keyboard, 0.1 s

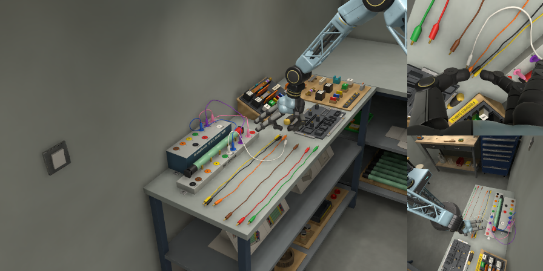R 290 1021 1666, -16 98 6, -99 -16 -2, 19, tips 0 -22 158, 30 125 157, 0 20 160, -30 125 157. Base. Camera 1099, -4 52 85, 100 7 0

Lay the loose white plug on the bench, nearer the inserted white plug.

> f7 w1 k1 l1
